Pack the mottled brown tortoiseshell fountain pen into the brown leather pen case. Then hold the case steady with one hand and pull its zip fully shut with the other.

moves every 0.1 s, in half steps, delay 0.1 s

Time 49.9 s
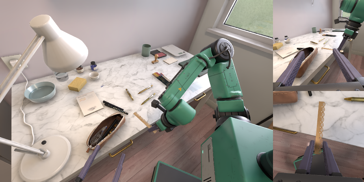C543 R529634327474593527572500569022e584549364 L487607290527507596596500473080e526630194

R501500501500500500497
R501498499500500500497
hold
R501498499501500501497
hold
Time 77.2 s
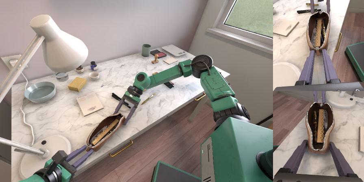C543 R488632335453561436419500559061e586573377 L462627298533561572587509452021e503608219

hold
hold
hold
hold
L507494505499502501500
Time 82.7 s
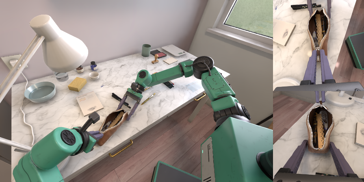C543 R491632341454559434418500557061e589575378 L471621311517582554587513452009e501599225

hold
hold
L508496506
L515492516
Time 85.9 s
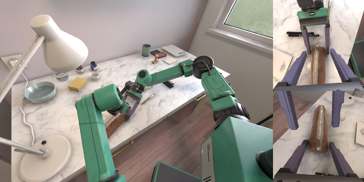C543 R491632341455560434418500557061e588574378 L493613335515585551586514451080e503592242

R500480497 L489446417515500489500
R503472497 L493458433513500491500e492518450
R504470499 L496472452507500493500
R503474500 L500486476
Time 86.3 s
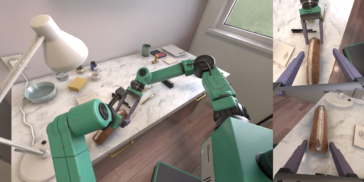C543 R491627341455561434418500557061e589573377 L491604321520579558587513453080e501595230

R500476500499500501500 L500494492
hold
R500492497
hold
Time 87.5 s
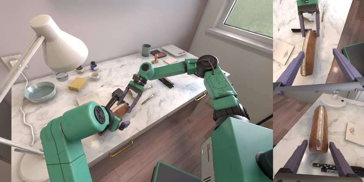C543 R493624351450560437422500562061e594574378 L490603320521579558587512453080e500595229

R517494574500514500500
R518496576500514500500
R518496576500514500500
R517496574500516500500
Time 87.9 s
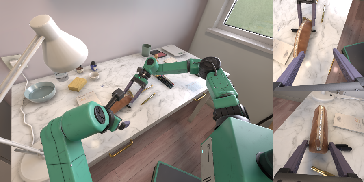C543 R497624369444560443429500570061e599576379 L490603320521579558587512453080e500595229

R517496574500516500500
R517498574500514500500
R517498574501514501500
R517500574501516501500
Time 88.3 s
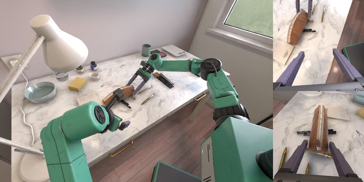C543 R500624386438560450437500578061e601578379 L490603320521579558587512453080e500595229

R518500576500516500500
R518500576500514500500
R517500574500514500500
R515502573501516501500
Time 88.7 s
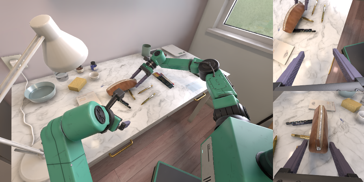C543 R504624401433560456445501584061e599579379 L490603320520579558587512453080e500595229

R515502570501516501500
R514502560500512500500
R512506546500510500500e469504499
R506514527e478502496
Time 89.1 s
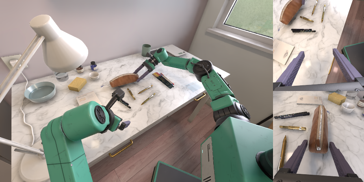C543 R507626417429560463455501589061e592581379 L490603320520579558587512453080e500595229

R504520513e483506496
R503520503e489504497
R501516499500502500500
R502510496
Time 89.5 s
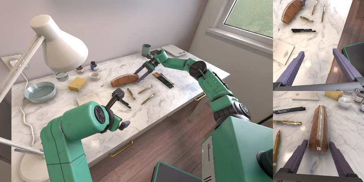C543 R507631420428560465456501590061e590581379 L490603320520579558587512453080e501595229

R502506496 L501498499501500499500
R502502496
hold
hold
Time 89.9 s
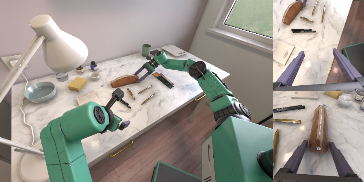C543 R507632420428560465456500590061e590582379 L490603320521578559587512453080e501595229

R503500497500500500513
R501500499
hold
R503496500
R514480503
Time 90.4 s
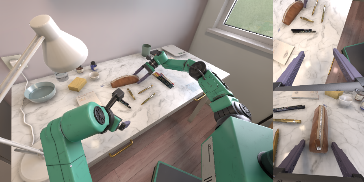C543 R507632420428560465456500590074e590582379 L491603320521578559587512453080e501595229

R527460505500500497506
R547442501506500489500
R563436494509500481500e544448492
R558448490509500481500
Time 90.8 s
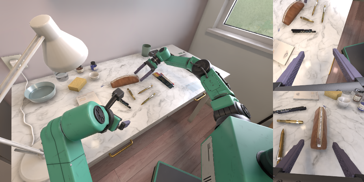C543 R515623421431565467457500590080e597575379 L490603321521578558587512453080e501595229

R542464489508498482500
R521482494
R507492496 L500500497
hold
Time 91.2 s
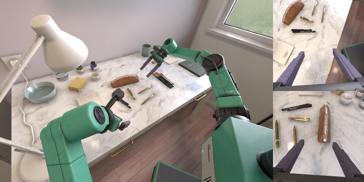C543 R522617420438573470456500590080e601571378 L490603320521578558587512453080e501595229

hold
hold
hold
R502498496
R500498494 L501498499
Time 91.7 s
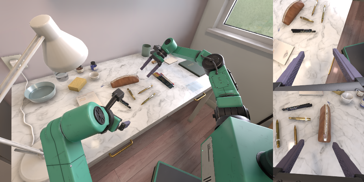C543 R522617420438573469456501590080e601571378 L490603320521578558587512453080e501595229

hold
R502496496
hold
hold
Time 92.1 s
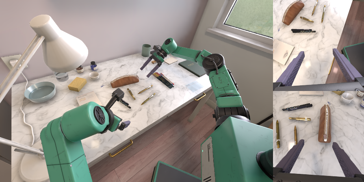C543 R522617420438573469456501590080e601570377 L490603320521578558587512453080e501595229

hold
hold
hold
hold
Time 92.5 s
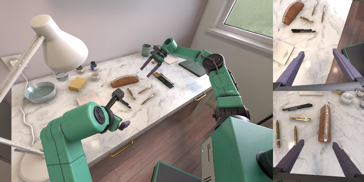C543 R522617420438573469456501590080e601570377 L490603320521578558587512453080e501595229

hold
hold
hold
hold
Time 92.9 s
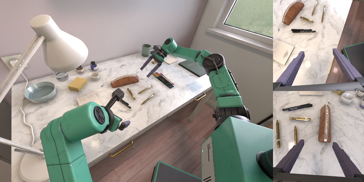C543 R522617420438573469456501590080e601570377 L490603320521578558587512453080e501595229

done
